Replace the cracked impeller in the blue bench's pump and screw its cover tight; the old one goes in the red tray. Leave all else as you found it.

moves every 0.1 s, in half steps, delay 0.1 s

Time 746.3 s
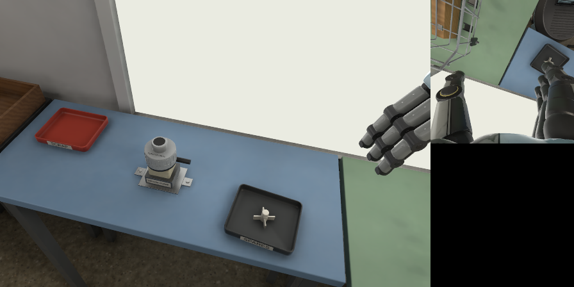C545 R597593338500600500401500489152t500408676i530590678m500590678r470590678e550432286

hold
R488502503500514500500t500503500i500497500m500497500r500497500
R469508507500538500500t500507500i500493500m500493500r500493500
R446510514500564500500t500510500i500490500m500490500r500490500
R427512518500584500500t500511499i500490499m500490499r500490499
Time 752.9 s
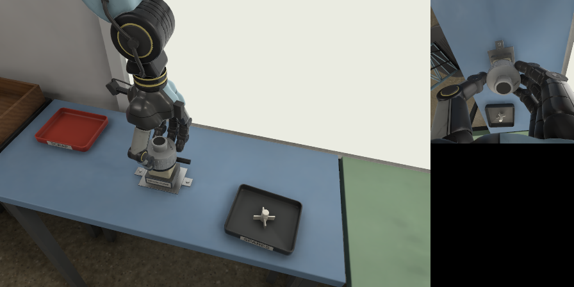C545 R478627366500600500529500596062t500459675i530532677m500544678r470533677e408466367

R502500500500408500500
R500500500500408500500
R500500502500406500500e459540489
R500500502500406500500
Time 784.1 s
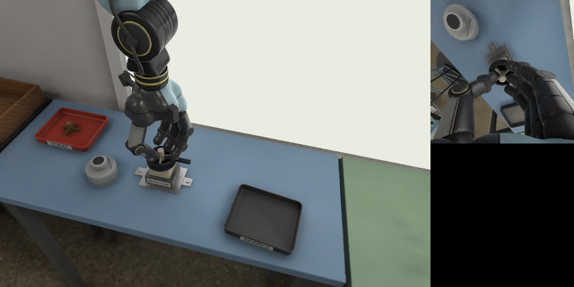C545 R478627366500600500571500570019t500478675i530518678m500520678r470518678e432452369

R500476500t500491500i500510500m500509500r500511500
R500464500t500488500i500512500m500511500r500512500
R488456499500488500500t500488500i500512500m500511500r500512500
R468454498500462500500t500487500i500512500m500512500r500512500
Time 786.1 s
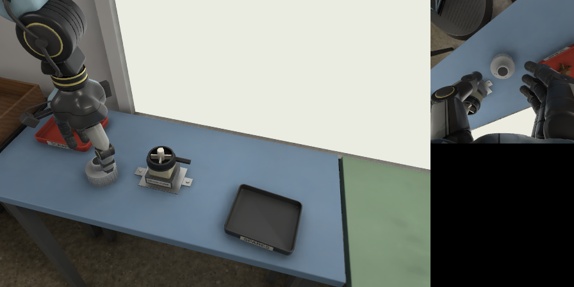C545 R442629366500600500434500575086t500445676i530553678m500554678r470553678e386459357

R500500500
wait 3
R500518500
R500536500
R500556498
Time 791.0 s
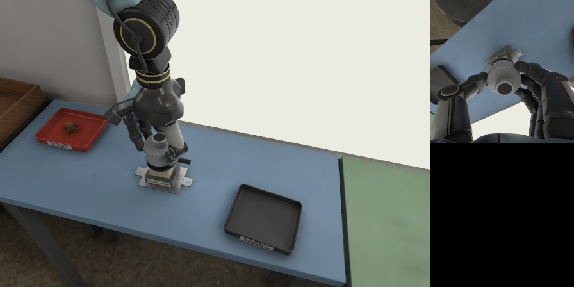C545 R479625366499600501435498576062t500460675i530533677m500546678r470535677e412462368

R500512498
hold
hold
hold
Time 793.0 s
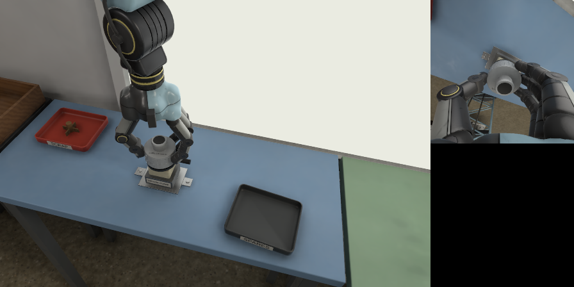C545 R478627366502600500600498497063t500460675i530533677m500546678r470534677e459443365

R502502502500620502500
R502502502500620502500
R504502502500620502500
R504502502500620500500
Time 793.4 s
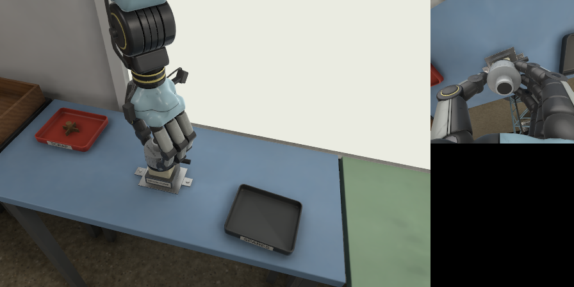C545 R478627367501600499565498424063t500460675i530533677m500546678r470534677e470443363

R504502500500620500500t500523495
R502502500502618500500
R502502500502616500500
R502502500500608500500
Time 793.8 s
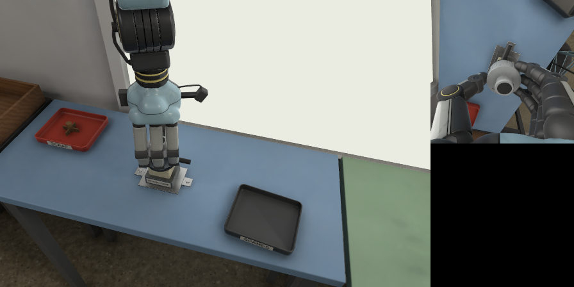C545 R479627367500600499489499401063t500460675i530533677m500545678r470534677e474443362

R502502500500600502500
R502502500500594502500
R500502500500590500500
R500502500500588500500
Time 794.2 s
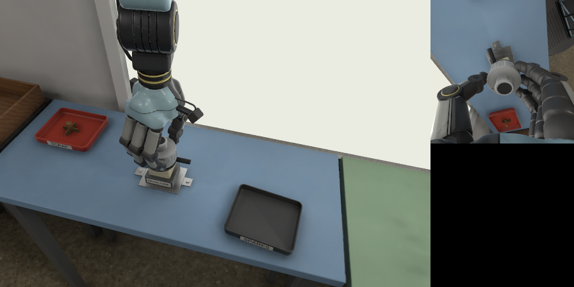C545 R479627366499600499436498423063t500460675i530533677m500546678r470534677e478443361

R500502500500588500500
R500502500500590500500
R500502500500590500500t500520496i500494499m500481497r500491498
R500502500500582500500t500509498i500497499m500491499r500496499
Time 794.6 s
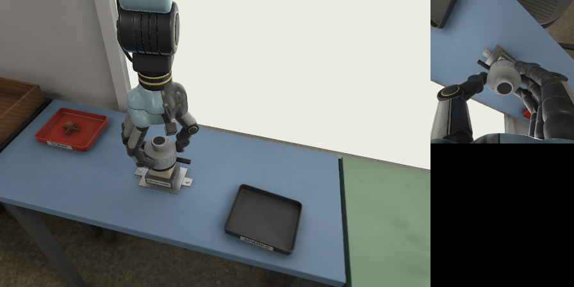C545 R479627366499600500402499481063t500460675i530533677m500545678r470534677e478443361

R500502502500570502500t500500499i500501500m500500501r500501500
R500502502500546502500t500499500m500501500
Ri500501500r500501500
R500502502500506500500t500499500i500501500m500500499r500501500
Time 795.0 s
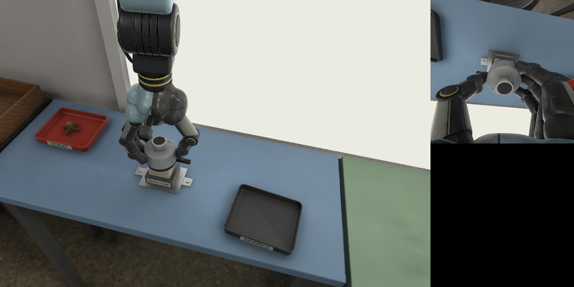C545 R479627366498600500401498515067t500458675i530534677m500547678r470536677e479443361

Rt500499500i500502500m500501500r500502500
Rt500496500i500505500m500504500r500504500
R500500502
Ri500504500m500502500r500502500
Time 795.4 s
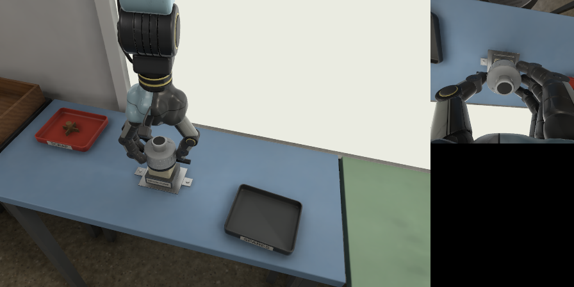C545 R479627366498600500401498516072t500455675i530538677m500550678r470539677e479443361

Rt500499500i500504500m500499500r500504500
R500500500500492500500t500498501i500507501m500501500r500506501
R498500500500466498500t500494501i500509501m500504500r500510501
R496500500500438496500t500493501i500510501m500506500r500510501
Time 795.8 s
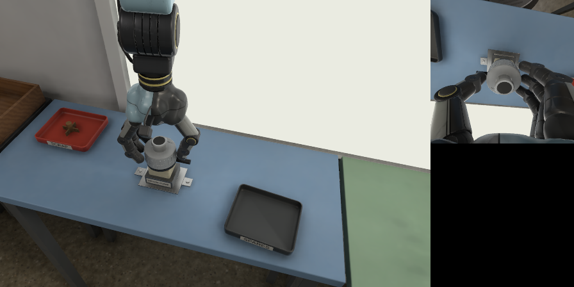C545 R479627366499600500400499507076t500452676i530545678m500551678r470545678e478443361

R496500500500412496500t500494500m500504500r500507500e460500512
R500500502500396498500m500501500
R500500502500388500500m500499500
R502500502500386500500m500498500
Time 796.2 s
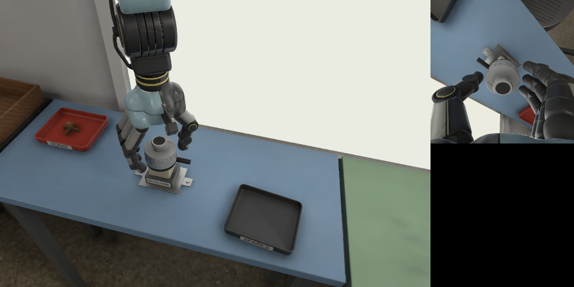C545 R479627366500600500418500443085t500447676i530551678m500555678r470551678e473443362

R500500500502386500500m500497500e458502511
R498500502502388500500
R496500500500388500500e438504515
R498500500500386498500e422510517
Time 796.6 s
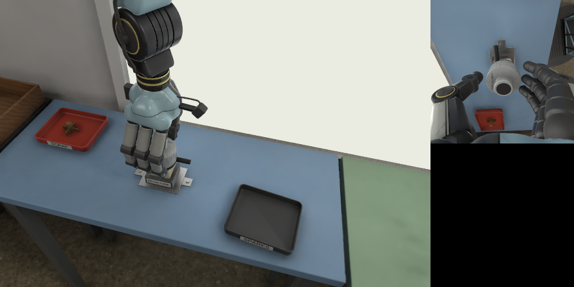C545 R479627367500600500483500401083t500447676i530551678m500552678r470552678e465444365

R498500500500388498500
R496500500500388500500
R496500500500392500500
R500500498500396500500
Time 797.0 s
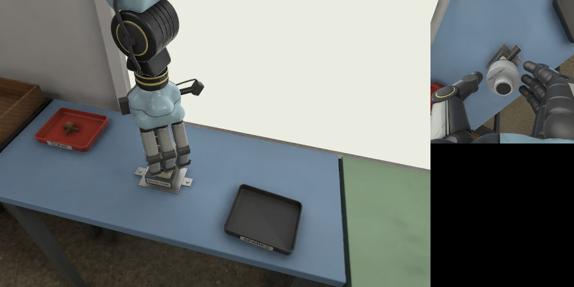C545 R478627367500600500558500418082t500446676i530551678m500552678r470552678e447447368

R500500498502400498500e411530508
R498502498502402498500
R498500500500404500500
R500500500500404500500
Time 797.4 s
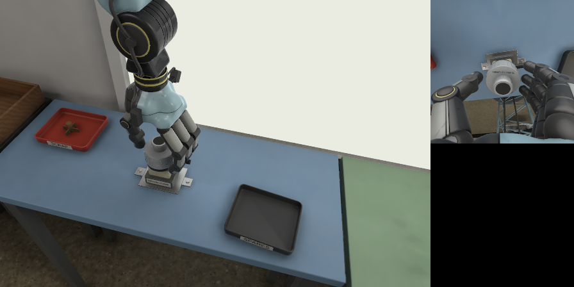C545 R478627366500600500597500474082t500446676i530551678m500552678r470552678e431453369

R502500498500406500500e442528499
R500502496500406500500
R498500498500406498500
R500500500502406500500e446530498
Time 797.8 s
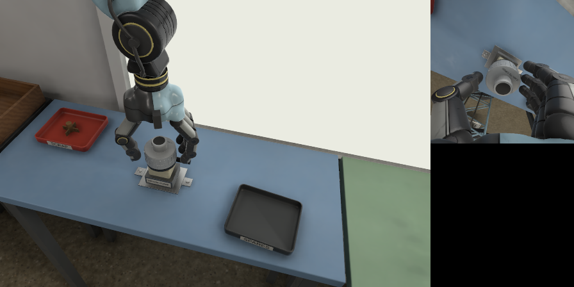C545 R478627366500600499595500531082t500446676i530551678m500552678r470552678e423457369

R502500498502406500500
R500502496500414500500t500503500i500497500m500497500r500497500
R500502498500426500500t500507500i500493500m500493500r500493500
R500500500500446500500t500510500i500490500m500490500r500490500
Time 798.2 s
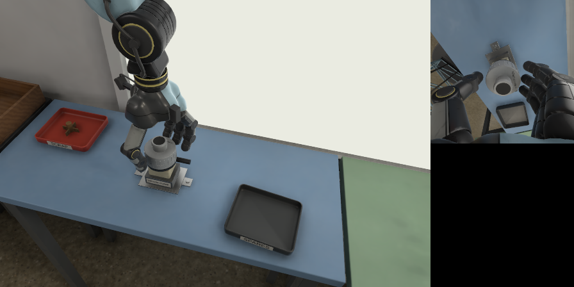C545 R478627366500600500554500584078t500448676i530549678m500550678r470549678e412464368

R502500500500466500500t500512500i500488500m500489500r500488500
R500500500500484500500t500512500i500489500m500494500r500489500
R498500498500494500500t500504499i500499499m500497499r500499499
Rt500513497i500497499m500492499r500498499
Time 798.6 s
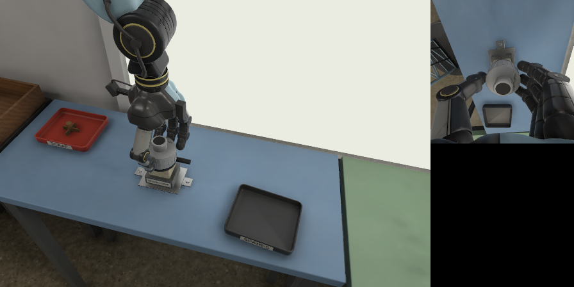C545 R478627366500600500539500592066t500457676i530537678m500546679r470538678e410465368

R500502500t500521494i500494498m500485497r500494498
Rt500522494i500492498
Rt500525494i500489498m500479497r500489498
Rt500525494m500477497
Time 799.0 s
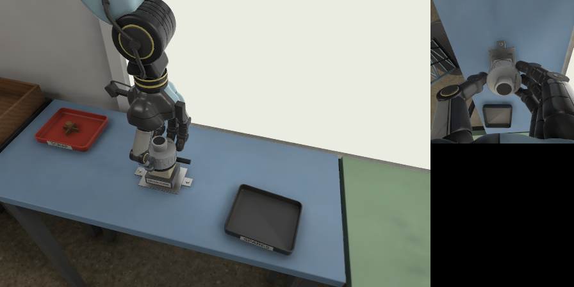C545 R478628366500600500539500592064t500459675i530534677m500546678r470535677e410466368

R502498502500504500500
R500500502500526500500e506494501
R500500502500554500500
R500500502500578500500
R500500502500588500500e546470505
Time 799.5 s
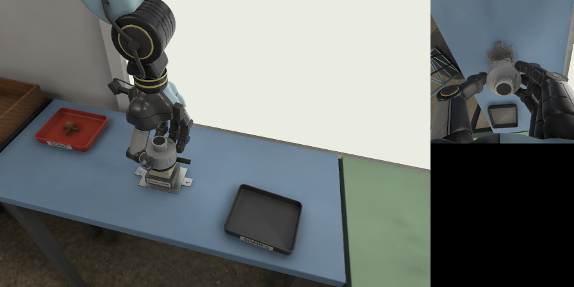C545 R478628366500600500560500580063t500459675i530534677m500545678r470534677e413463368

R502500504500594500500
R502500504500594500500e548472503
R502500502500594500500
R502500502500594502500
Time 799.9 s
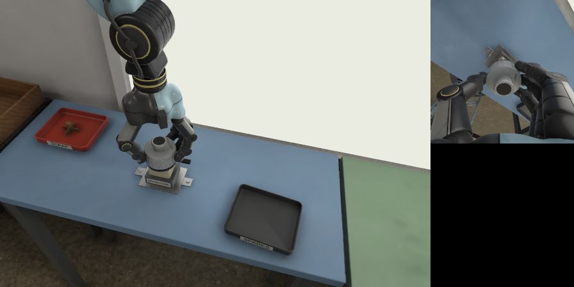C545 R478628366500600500593499536063t500459675i530533677m500545678r470534677e420458369

R502500502500596502500e560472501
R504500502500596500500
R504500502500598500500
R504500500500600502500e571474498
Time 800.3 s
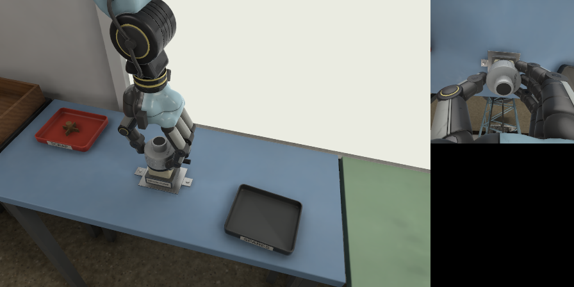C545 R478628366501600500593499463063t500459675i530533677m500545678r470534677e434452369

R504500500500602502500
R504500500500604500500
R504498500500606500500
R504498498500608502500
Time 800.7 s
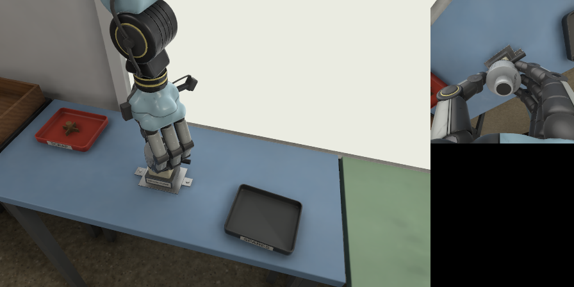C545 R478628367501600500554500416063t500459675i530533677m500545678r470534677e445448368

R504498498500608502500
R502498498500608502500
R502498498500606500500
R502498498500598500500
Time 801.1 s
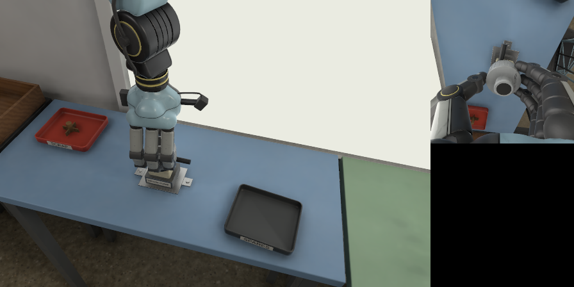C545 R479628367500600500473500404063t500459675i530533677m500545679r470534677e466444365

R500498498500586502500
R500498498500570502500
R500498498500556500500
R498498498500542500500
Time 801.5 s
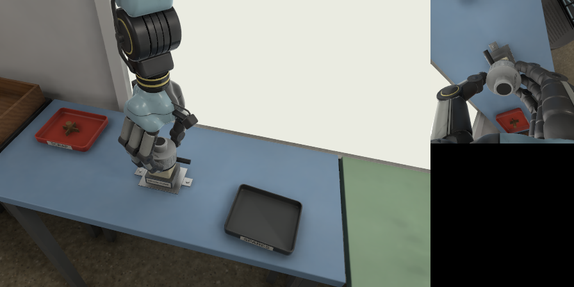C545 R479628366500600500425500433063t500459675i530533677m500545679r470534677e471444363

R498498498500532500500
R498498498500528500500
R498498500500528500500
R498498500500528500500
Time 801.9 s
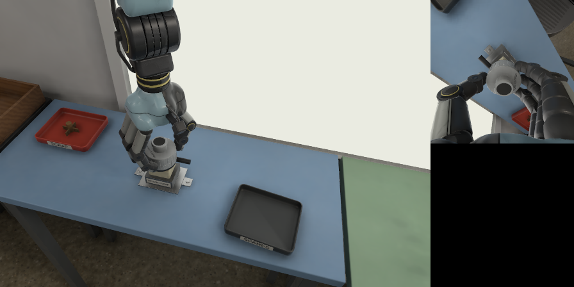C545 R479628366500600500412500452063t500459675i530533677m500545679r470534677e472444363

R498498500502528500500
R498498500502522500500
R498498500500516500500
R498498500500512500500
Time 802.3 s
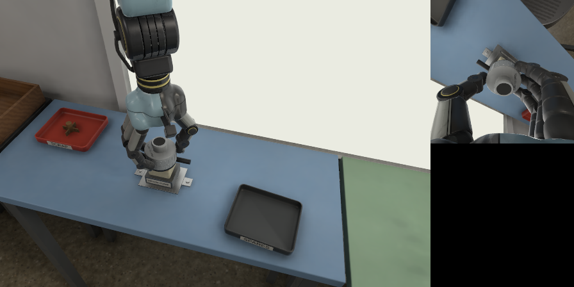C545 R479628366500600500406500466063t500459675i530533677m500545679r470534677e473444363

R500500500500498500500
hold
hold
hold
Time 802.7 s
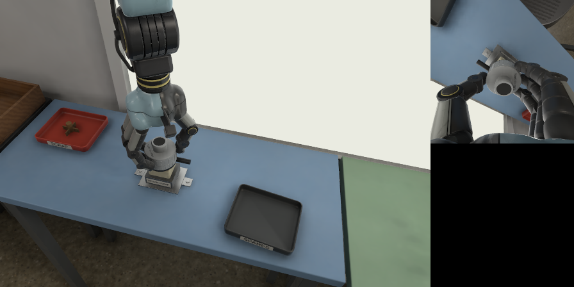C545 R479628366500600500406500465063t500459675i530533677m500545679r470533677e473444363

hold
Rt500515497i500496499m500487498r500496499
Rt500503500i500499500m500498500r500499500
Rt500499500i500501500m500501500r500501500
hold
Rt500499500i500501500m500501500r500501500
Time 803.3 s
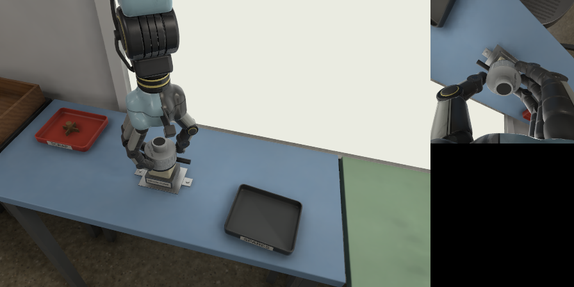C545 R479628366500600500406500466067t500457676i530534677m500547679r470534677e473444363

Ri500501500r500502500
Rt500496500i500504500m500504500r500505500
Ri500505500r500505500
Rt500496500i500505500
Rt500499500i500505501m500500499r500505501
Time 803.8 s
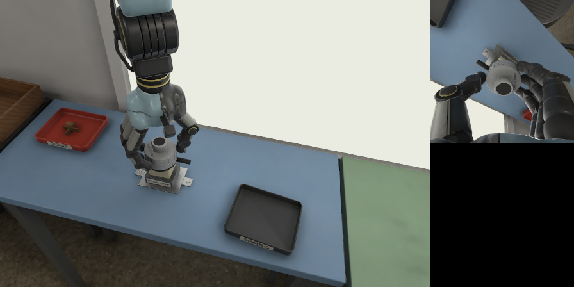C545 R479628366500600500406500466074t500453676i530539677m500550679r470539677e473444363

R500494498t500498500i500507501m500501500r500507501
R500484498t500495500i500509501m500504500r500509501
R500468500t500492500i500511500m500508500r500511500
R500448502t500492500i500509500m500506500
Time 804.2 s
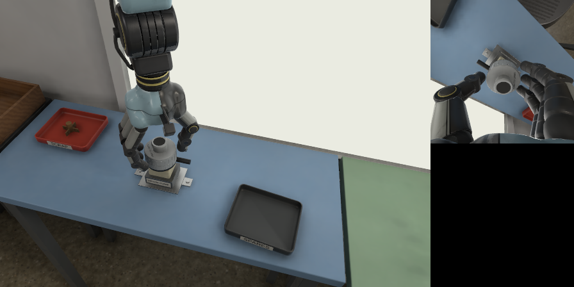C545 R479625366500600500406500466081t500450676i530548678m500554679r470548678e473441362

R500424502m500503500
R502396500m500499500
R502384500
R502400498m500497500
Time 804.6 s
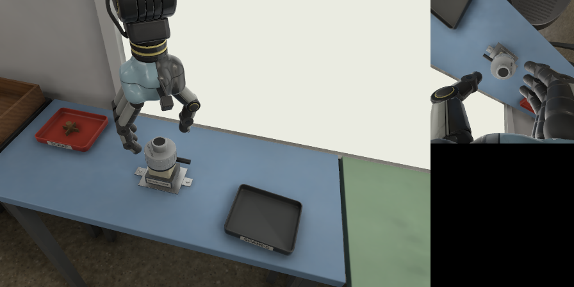C545 R479607366500600501406501466088t500445676i530553678m500556678r470553678e476423352

R500430500
R498460502
R500476502
hold
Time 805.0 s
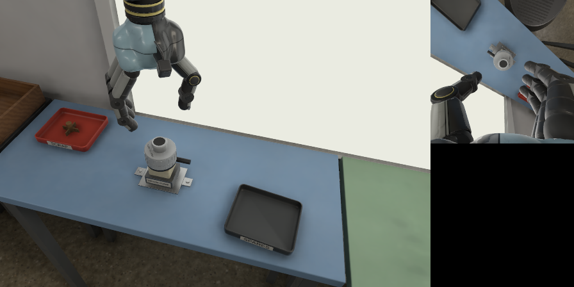C545 R479596366500600500406500466086t500444676i530553678m500554678r470553678e480414344

R500496500
hold
R500500500
hold
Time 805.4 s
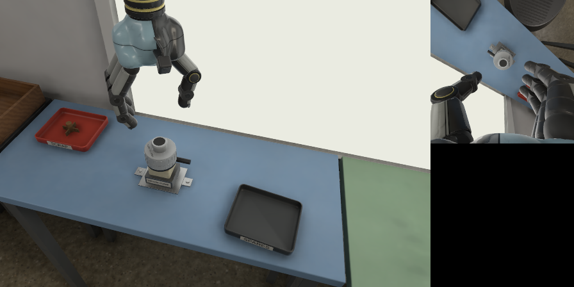C545 R479596366500600500406500466086t500444676i530553678m500554678r470553678e480414344

hold
hold
hold
hold
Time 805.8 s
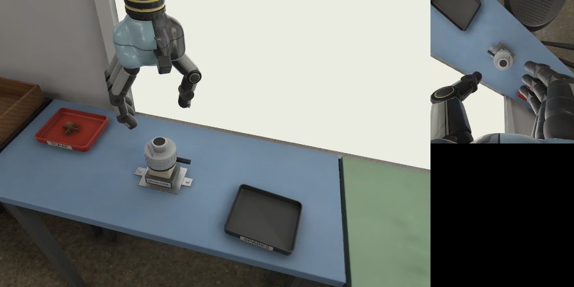C545 R479596366500600500406500466086t500444676i530553678m500554678r470553678e480414344

hold
hold
hold
hold
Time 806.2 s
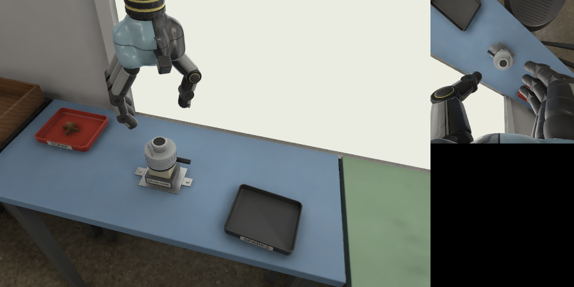C545 R479596366500600500406500466086t500444676i530553678m500554678r470553678e480414344

done
